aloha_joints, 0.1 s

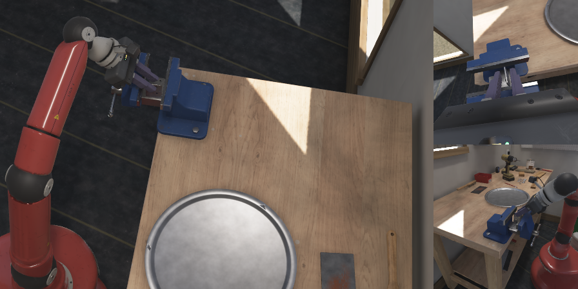R joints -28 9 5 59 -45 97 66, 511 103 1008, 50 -50 -70, -71 -71 0, 20. Torso joints 195. Camera -5 -658 2435, 34 33 -88, 79 -60 8
[-0.489, 0.150, 0.094, 1.032, -0.791, 1.698, 1.156, 0.18, 0.195]

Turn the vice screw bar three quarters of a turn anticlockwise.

[-0.548, 0.182, 0.115, 0.928, -0.846, 1.790, 1.151, 0.18, 0.195]
